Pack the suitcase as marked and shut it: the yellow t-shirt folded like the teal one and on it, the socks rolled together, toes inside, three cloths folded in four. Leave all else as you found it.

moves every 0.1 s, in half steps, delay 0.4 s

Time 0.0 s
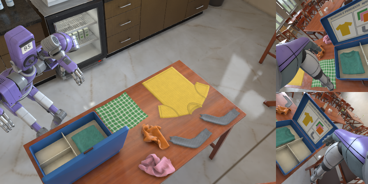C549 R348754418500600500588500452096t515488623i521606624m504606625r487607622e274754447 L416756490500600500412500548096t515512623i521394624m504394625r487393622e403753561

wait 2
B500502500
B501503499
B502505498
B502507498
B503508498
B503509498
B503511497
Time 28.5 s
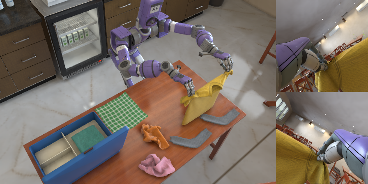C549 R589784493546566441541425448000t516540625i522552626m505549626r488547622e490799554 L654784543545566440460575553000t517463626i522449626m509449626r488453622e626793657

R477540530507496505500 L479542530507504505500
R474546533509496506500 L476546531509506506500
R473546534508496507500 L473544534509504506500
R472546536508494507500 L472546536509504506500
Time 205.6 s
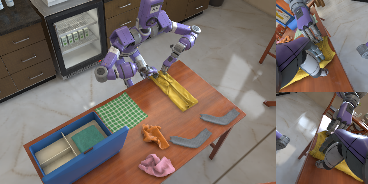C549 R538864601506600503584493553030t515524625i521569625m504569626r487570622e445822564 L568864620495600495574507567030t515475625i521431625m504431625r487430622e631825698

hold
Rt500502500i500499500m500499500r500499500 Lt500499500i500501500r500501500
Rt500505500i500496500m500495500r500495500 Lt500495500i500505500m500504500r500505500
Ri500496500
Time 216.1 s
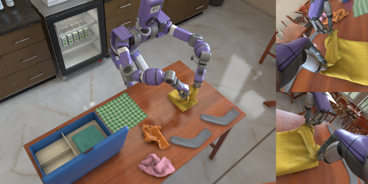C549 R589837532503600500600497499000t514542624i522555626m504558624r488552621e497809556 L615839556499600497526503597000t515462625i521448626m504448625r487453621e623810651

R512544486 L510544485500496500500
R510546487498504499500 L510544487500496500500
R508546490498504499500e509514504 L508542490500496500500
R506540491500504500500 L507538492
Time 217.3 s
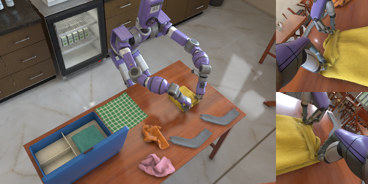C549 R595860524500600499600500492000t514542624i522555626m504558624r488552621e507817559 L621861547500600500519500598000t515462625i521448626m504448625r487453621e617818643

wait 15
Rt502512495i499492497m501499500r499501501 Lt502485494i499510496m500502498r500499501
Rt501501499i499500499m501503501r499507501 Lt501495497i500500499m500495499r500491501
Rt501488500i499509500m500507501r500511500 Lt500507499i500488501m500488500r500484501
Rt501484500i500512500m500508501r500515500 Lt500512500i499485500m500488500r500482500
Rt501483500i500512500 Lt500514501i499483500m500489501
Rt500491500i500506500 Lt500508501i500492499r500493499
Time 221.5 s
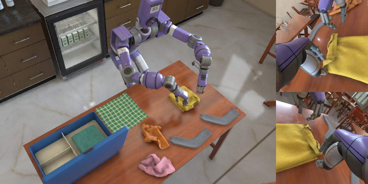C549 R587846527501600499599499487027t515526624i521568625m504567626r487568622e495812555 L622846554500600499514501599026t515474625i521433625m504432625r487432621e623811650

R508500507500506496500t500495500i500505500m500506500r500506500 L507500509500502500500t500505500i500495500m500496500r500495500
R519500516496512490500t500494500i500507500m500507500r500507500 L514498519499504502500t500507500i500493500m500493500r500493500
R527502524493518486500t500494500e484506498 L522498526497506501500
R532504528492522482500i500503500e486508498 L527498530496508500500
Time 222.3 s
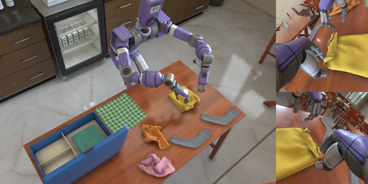C549 R590845530507600496597493479038t515521624i521574625m504573626r487574622e493813555 L625845558500600498516502599038t515479625i521427625m504427626r487426621e625812654

R520508519491522479500 L518500520497506501500
R515508517491522479500 L515498517496508500500
R510510513491522479500 L511498511496508500500
R508512507492522482500 L506500507497508501500
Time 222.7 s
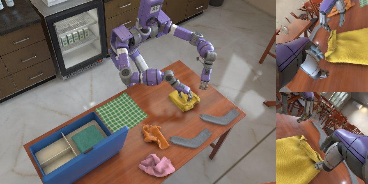C549 R598846536522597487589474462040t515519624i521574625m504574626r487575622e491818556 L630844565499600495523505597040t515480625i521426625m504425626r487425621e628813661

R505514504493518484500 L505502504497506501500
R504518501494514489500 L503500503
R501530496494510493500e501522507
R502538494497506497500
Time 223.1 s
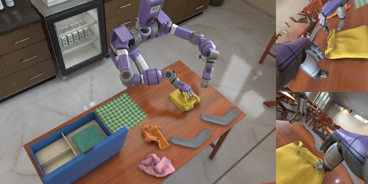C549 R601848539532592477578460452040t515519624i521574625m504574626r487575622e491825557 L633843568499600492527508596040t515480625i521426625m504425626r487425621e629814664

R503532493499506497500
R507520492499504497500
R509510489498502499500
R510504485
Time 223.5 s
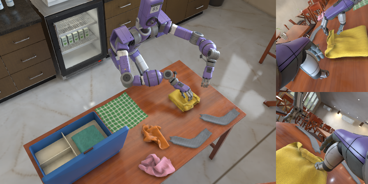C549 R602852539538587469568451445040t515519624i521574625m504574626r487575622e492831559 L634844568498600491530509595040t515480625i521426625m504425626r487425621e629815664

R515500480
R519498480
R516498483
R512498487
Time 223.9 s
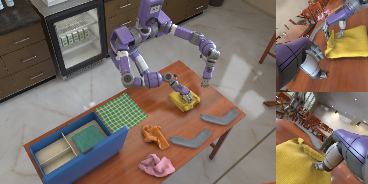C549 R603857537538586467566450444040t515519624i521574625m504574626r487575622e494834561 L634844568498600491530509595040t515480625i521426625m504425626r487425621e629815664

R507500494
hold
hold
hold
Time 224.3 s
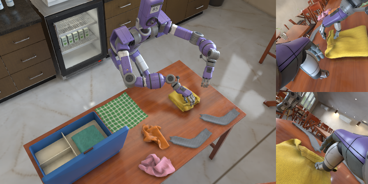C549 R607857533538587467566450444040t515519624i521574625m504574626r487575622e496833561 L634844568498600491530509595040t515480625i521426625m504425626r487425621e629815664

R491498507
R481496514
R475498514
R473500508e470498494
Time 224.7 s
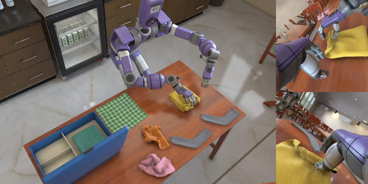C549 R607857532538586467566450444040t515519624i521574625m504574626r487575622e497833561 L633844568498600491530509595040t515480625i521426625m504425626r487425621e629815664

R471504497e470496494
R471506486e472498495
R477510487e476500497
R486508488
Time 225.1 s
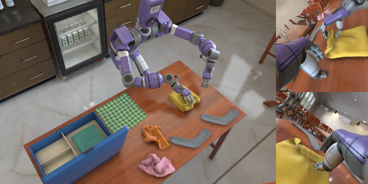C549 R603856535538586467566450444040t515519624i521574625m504574626r487575622e494834561 L633844568498600491530509595040t515480625i521426625m504425626r487425621e629815664

R496506488
R506504485
R516502481
R521500476
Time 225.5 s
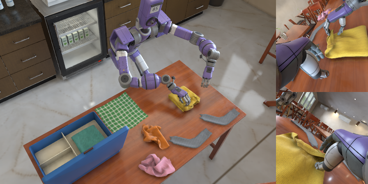C549 R598858532538586467566450444040t515519624i521574625m504574626r487575622e487834560 L633844568498600491530509595040t515480625i521426625m504425626r487425621e629815664

R518498477
R511500483
R506500491
hold
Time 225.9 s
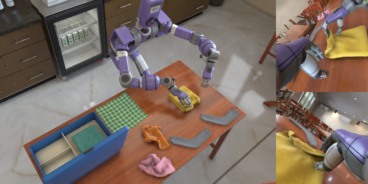C549 R600858528538587467566450444040t515519624i521574625m504574626r487575622e490833560 L634844568498600491530509595040t515480625i521426625m504425626r487425621e629815664

hold
hold
hold
hold
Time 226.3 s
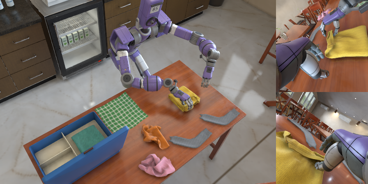C549 R602858526538586467566450444040t515519624i521574625m504574626r487575622e492833560 L634844568498600491530509595040t515480625i521426625m504425626r487425621e629815664

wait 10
R506500496
R510498491
R515496491
R516494493
R518492499
R520492504
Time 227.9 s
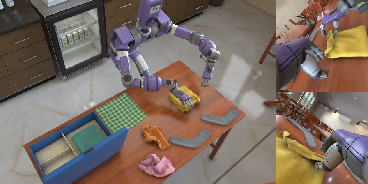C549 R603858525538587467566450444040t515519624i521574625m504574626r487575622e493832560 L634844568498600491530509595040t515480625i521426625m504425626r487425621e629815664

R522490505
R521488506
R521490506e519490501
R523492507e521490502
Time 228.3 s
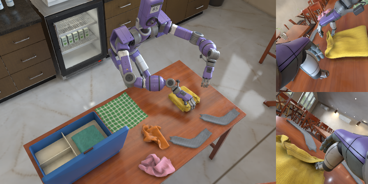C549 R606857524538587467566450444040t515519624i521574625m504574626r487575622e496832561 L634844568498600491530509595040t515480625i521426625m504425626r487425621e629815664

R524492505e522492505
R522492505 L500500500
R519496501
R519498497
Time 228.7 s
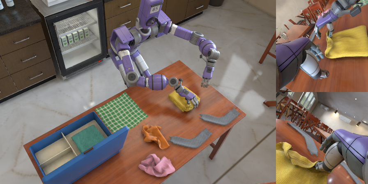C549 R612855526538587467566450444040t515519624i521574625m504574626r487575622e502830561 L633844568498600491530509595040t515480625i521426625m504425626r487425621e629815664

R517498494
R517500490
R518502488
R517504485
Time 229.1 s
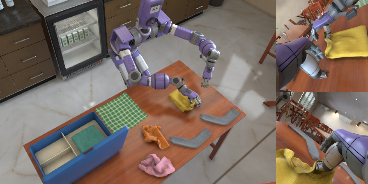C549 R616853526538587467566450444040t515519624i521574625m504574626r487575622e507829563 L633844568498600491530509595040t515480625i521426625m504425626r487425621e629815664

R514504486
R509502489
R505502493
hold
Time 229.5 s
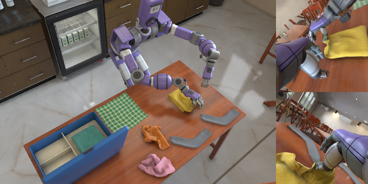C549 R620854524538587467566450444040t515519624i521574625m504574626r487575622e510828564 L633844568498600491530509595040t515480625i521426625m504425626r487425621e629815664

R500500500
hold
hold
hold
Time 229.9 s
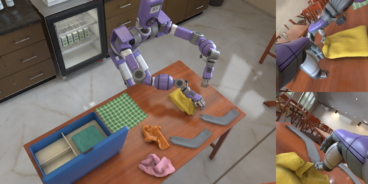C549 R622854522538587467566450444040t515519624i521574625m504574626r487575622e513827565 L633844568498600491530509595040t515480625i521426625m504425626r487425621e629815664

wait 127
B501500500
B509499500
B523497500
B536496500
B543496501
B540496501
B526497500
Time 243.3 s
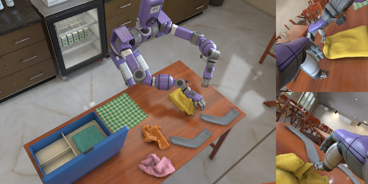C549 R623853519538586467566449444040t515519624i521574625m504574626r487575622e515827561 L635843565498600491530509595040t515480625i521426625m504425626r487425621e631815661

hold
hold
hold
hold
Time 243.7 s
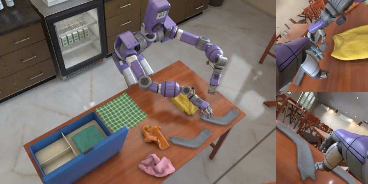C549 R633855503538587467566450444040t515519624i521574625m504574626r487575622e524827547 L645844550498600492530509595040t515480625i521426625m504425626r487425621e640815647

hold
hold
hold
hold
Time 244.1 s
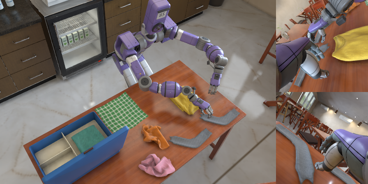C549 R632854505538586467566450444040t515519624i521574625m504574626r487575622e524827548 L644843551498600491530509595040t515480625i521426625m504425626r487425621e639815647

R488492497502492501500t500499500i500501500m500501500 L499502502497504501500
R476480497501482503500r500501500 L497504503495508502500t500506500i500495500m500495500r500495500
R465472497501474503500 L493504506495510502500i500494500m500494500r500494500
R458468498502468505500 L491504505494512504500
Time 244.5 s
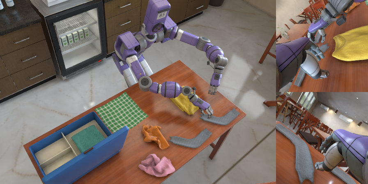C549 R632854504538586467566450444040t515519624i521574625m504574626r487575622e524827548 L644844551498600491530509595040t515480625i521426625m504425626r487425621e639815647

R455472499504466506500 L491506505491514505500
R456474502505466504500 L493508506492514503500
R455480504505466504500 L493508506492514503500
R457486506505468504500 L491508505492514503500
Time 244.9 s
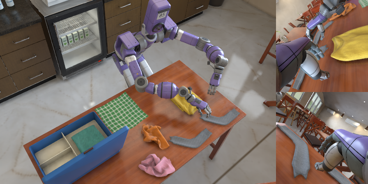C549 R627850504540588473574452454042t515519624i521575625m504575626r487576622e517824544 L643844552496599488535513593049t515485625i521421625m504421626r487420621e640816648

R458494509502468505500 L491508505493514506500
R459498511500466504500 L491508505493514506500
R458502513501466503500e473510498 L491506505493512506500
R455502516501466503500 L493506506493512506500
